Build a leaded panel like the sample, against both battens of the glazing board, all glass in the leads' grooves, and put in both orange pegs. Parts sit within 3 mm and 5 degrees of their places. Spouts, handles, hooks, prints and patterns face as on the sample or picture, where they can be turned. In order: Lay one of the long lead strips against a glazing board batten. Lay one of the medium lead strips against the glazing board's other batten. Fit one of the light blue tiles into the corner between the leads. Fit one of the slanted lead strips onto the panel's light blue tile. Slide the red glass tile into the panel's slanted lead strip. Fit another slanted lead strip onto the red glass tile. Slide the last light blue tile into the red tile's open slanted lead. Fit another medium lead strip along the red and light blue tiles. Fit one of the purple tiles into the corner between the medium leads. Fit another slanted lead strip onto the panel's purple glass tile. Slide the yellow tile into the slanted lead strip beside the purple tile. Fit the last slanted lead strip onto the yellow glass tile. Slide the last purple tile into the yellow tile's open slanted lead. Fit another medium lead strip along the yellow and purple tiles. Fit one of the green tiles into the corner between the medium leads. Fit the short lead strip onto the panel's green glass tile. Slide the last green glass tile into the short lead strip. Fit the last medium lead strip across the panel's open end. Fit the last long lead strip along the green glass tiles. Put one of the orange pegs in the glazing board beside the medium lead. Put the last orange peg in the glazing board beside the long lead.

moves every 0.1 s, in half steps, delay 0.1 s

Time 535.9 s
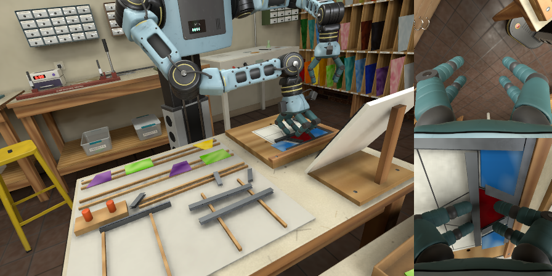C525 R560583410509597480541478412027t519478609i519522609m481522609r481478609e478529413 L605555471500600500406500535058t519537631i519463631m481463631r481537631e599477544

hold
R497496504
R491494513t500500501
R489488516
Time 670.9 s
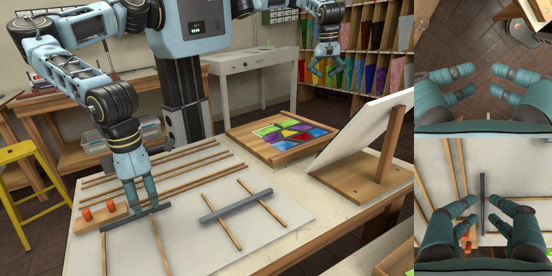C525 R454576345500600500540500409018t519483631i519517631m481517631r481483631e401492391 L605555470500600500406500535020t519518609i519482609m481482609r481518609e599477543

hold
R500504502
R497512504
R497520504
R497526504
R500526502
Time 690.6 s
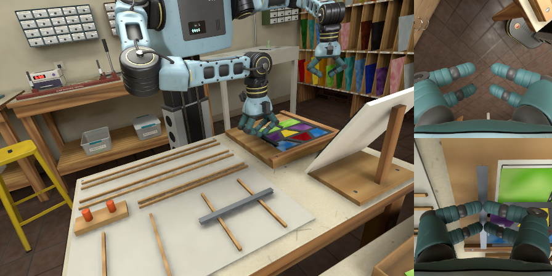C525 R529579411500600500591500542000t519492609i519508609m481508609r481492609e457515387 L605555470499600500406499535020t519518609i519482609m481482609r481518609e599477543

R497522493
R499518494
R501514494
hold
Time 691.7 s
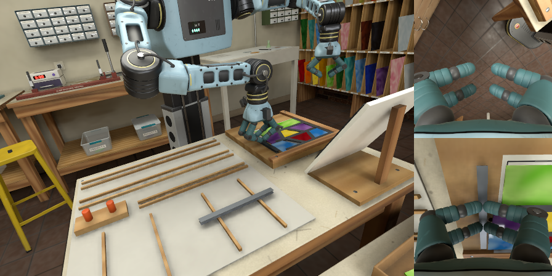C525 R529583410500600500591500541000t519492609i519508609m481508609r481492609e457517388 L605555470499600500406499535020t519518609i519482609m481482609r481518609e599477543

Rt500502499i500496497m500496497r500504498
Rt500501500i500498499m500498499r500501499
Rt500499500i500501500m500501500r500499500
Rt500497500i500503500m500503500r500497500
Rt500495500i500505500m500505500r500495500
Rt500486500i500514500m500513500r500487500
Rt500488500i500512500
Rt500492500i500509500
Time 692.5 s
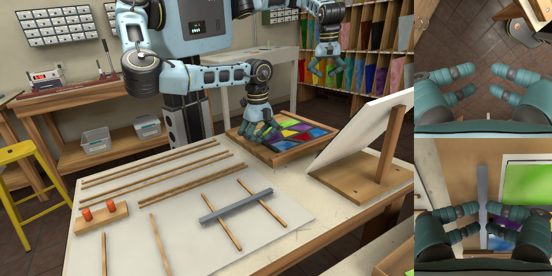C525 R529584410500600500591500541011t519486609i519513609m481513609r481487609e457517388 L605555470499600500406499535020t519518609i519482609m481482609r481518609e599477543

hold
hold
hold
R498500498503500496500
R499500496504500493500
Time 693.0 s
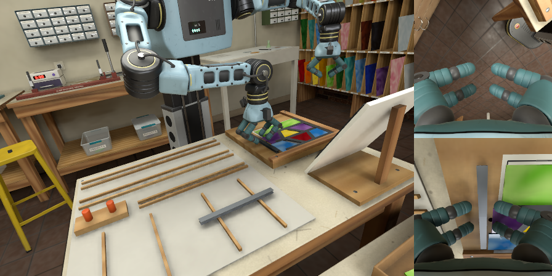C525 R529584410500600500591500541028t519478609i519522609m481522609r481478609e457517388 L605555470499600500406499535020t519518609i519482609m481482609r481518609e599477543

R502498490507500487500
R503496486510500480500
R505494485511500476500
R505494485511500474500
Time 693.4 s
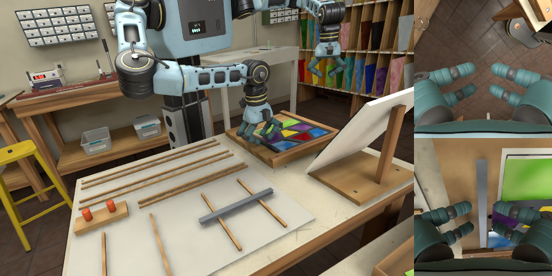C525 R530583409508600504591491541028t519478609i519522609m481522609r481478609e454517388 L605555470499600500406499535020t519518609i519482609m481482609r481518609e599477543

R512496490511500478500
R521496498508498483500
R531498508
R538498516
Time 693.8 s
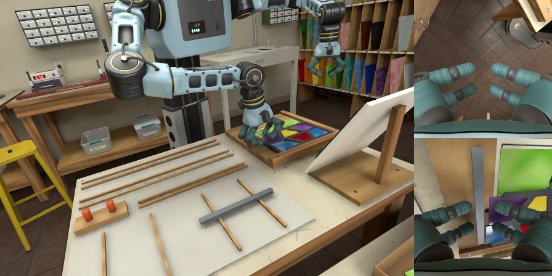C525 R533583407519598509589479541028t519478609i519522609m481522609r481478609e448517387 L605555470499600500406500535020t519518609i519482609m481482609r481518609e599477543

R539498518
R535498517500500498500
R527500516
R522500513
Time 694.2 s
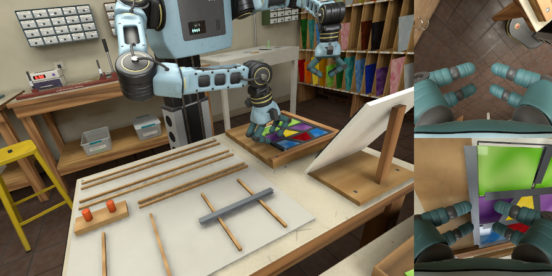C525 R539583410520598510588478541028t519478609i519522609m481522609r481478609e453518388 L605555470499600500406499535020t519518609i519482609m481482609r481518609e599477543

hold
hold
R496498499
R487496495
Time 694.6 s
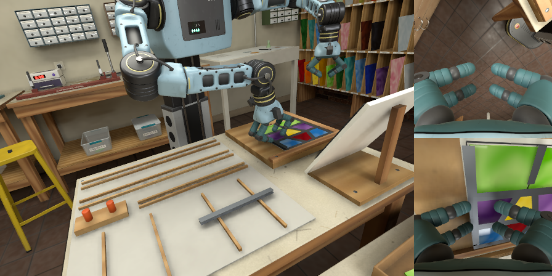C525 R541583411520597509588478541029t519477609i519522609m481522609r481477609e456518389 L605555470500600500406500535020t519518609i519482609m481482609r481518609e599477543

R483488492
R483480494
R487480495
hold
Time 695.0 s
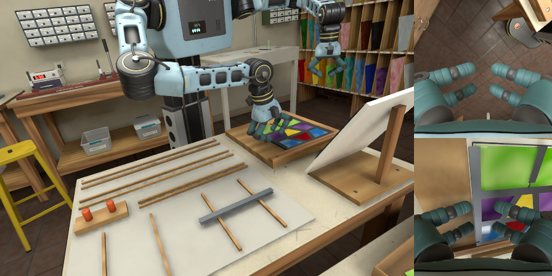C525 R539581410521597509588477541028t519478609i519522609m481522609r481478609e454518388 L605555470499600500406499535020t519518609i519482609m481482609r481518609e599477543

hold
hold
hold
R495488497502510502500i500499500m500499500r500501500
R490478490502520502500t500502499i500496498m500496498r500504498
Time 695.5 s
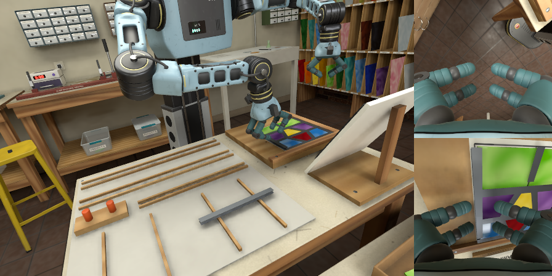C525 R539580410520597510588478541028t519478609i519522609m481522609r481478609e453517388 L605555470499600500406499535020t519518609i519482609m481482609r481518609e599477543

R474474468501536504500t500501500i500499500m500499500r500501500
R455478442503552507500t500503499i500496499m500497499r500503499
R430482412504570511500t500500501i500499500m500500501r500500501
R416486389505582513500t500502499i500497499m500497499r500503499e428476481
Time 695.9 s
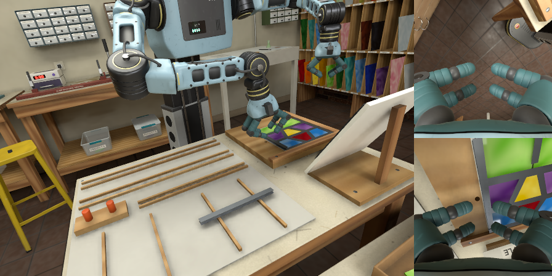C525 R535576404519598507596480521024t519480608i519519608m481519608r481480608e450516387 L605555470499600500406499535020t519518609i519482609m481482609r481518609e599477543

R411490374505590515500t500501500i500499500m500499500r500501500e428472483
R415494366505594515500t500502499i500497499m500497499r500503499
R422498360505596515500t500500501i500501501m500501501r500499501
R431506355503596515500t500500501r500499501
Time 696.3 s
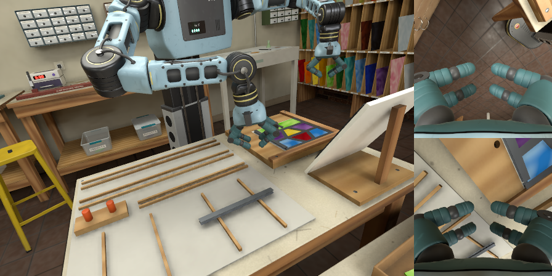C525 R521575384513599502595488473020t519481608i519517608m481518608r481482608e439512384 L605555470499600500406499535020t519518609i519482609m481482609r481518609e599477543

R444512352503594515500
R455516352503592515500
R465518362503586513500
R474518378502574511500
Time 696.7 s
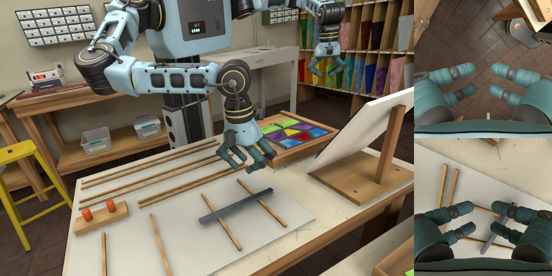C525 R513576363506600500574495433022t519481609i519519609m481519609r481481609e436511384 L605555470500600500406500535020t519518609i519482609m481482609r481518609e599477543

R480514406500558508500
R487508434499540506500
R491504463499524504500
R495502483
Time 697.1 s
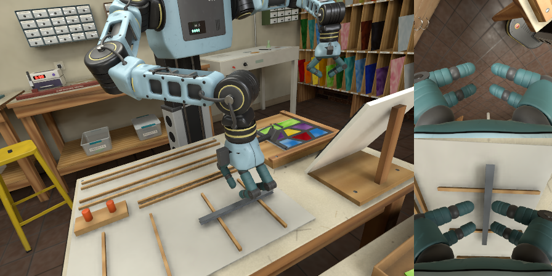C525 R509579346501600501544500410022t519481609i519519609m481519609r481481609e442511383 L605555470500600500406500535020t519518609i519482609m481482609r481518609e599477543

hold
hold
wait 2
R496506499
R494514499
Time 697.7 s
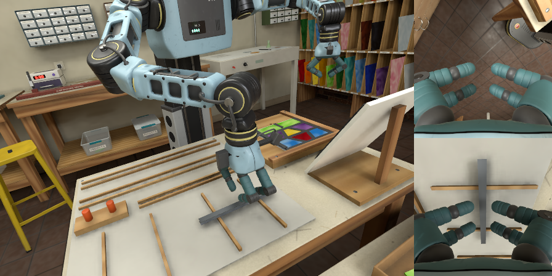C525 R509579344500600500541500409022t519481609i519519609m481519609r481481609e444511383 L605555470499600500406500535020t519518609i519482609m481482609r481518609e599477543

R492522498498498500500
R490526498
R492526498
R494524501
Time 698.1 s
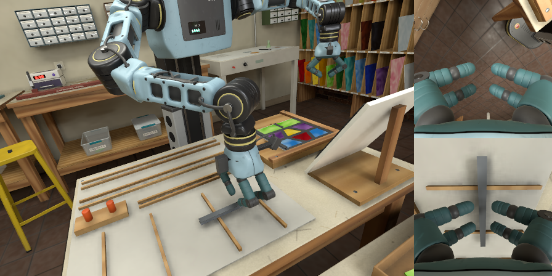C525 R508582344500600500542500409022t519481609i519519609m481519609r481481609e444511384 L605555470499600500406500535020t519518609i519482609m481482609r481518609e599477543

hold
R498508502
hold
hold
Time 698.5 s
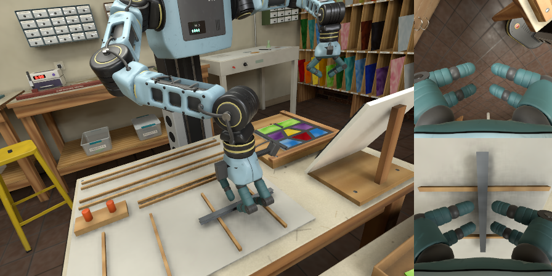C525 R508585344500600499542500409022t519481609i519519609m481519609r481481609e444512384 L605555470499600500406500535020t519518609i519482609m481482609r481518609e599477543

hold
Rt500505500i500495500m500495500r500505500
hold
Rt500505500m500495500
Rt500505500i500495500m500495500r500505500
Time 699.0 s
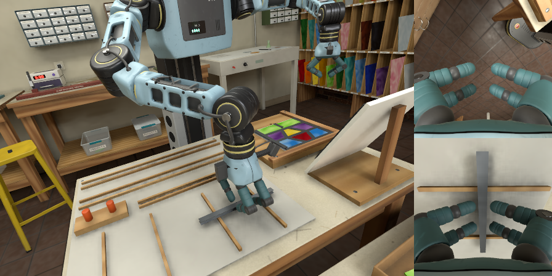C525 R508586344500600499542499409016t519484609i519516609m481516609r481484609e444512384 L605555470499600500406500535020t519518609i519482609m481482609r481518609e599477543

Rt500505500i500495500m500495500r500505500
Rt500505500m500495500
Rt500505500i500495500m500495500r500505500
Rt500499500i500500501m500495500r500505500
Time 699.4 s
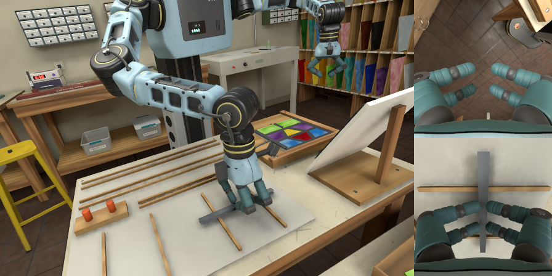C525 R508585344500600499542499409005t519490609i519511609m481511609r481489609e444512384 L605555470499600500406500535020t519518609i519482609m481482609r481518609e599477543

Rt500499500i500501500m500501500
Rt500500499i500499500m500499500r500501500
Rt500503499i500497498m500497498r500502498
Rt500505498i500494497m500495497r500504497
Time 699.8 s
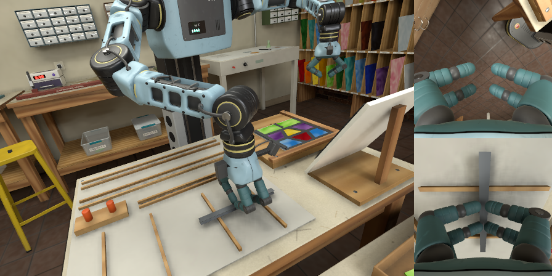C525 R508585344500600499542499409004t519490609i519510609m481509609r481492609e444512384 L605555470499600500406500535020t519518609i519482609m481482609r481518609e599477543

Rm500495497
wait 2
R498484502
R499468506
R505448527e482480490
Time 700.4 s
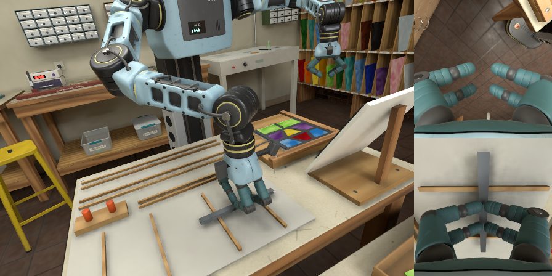C525 R507585344500600499542499409000t519492609i519509609m481508609r481492609e444512384 L605555470499600500406500535020t519518609i519482609m481482609r481518609e599477543

R512440560
R522446604
R530460641
R538476663
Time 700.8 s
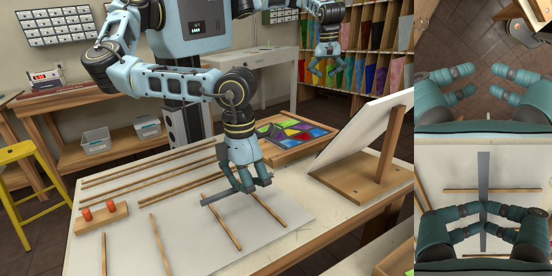C525 R509577351500600499542499409000t519492609i519509609m481508609r481492609e440510383 L605555470499600500406499535020t519518609i519482609m481482609r481518609e599477543

R544486674
R552494676
R558500675
R567504673e572536525
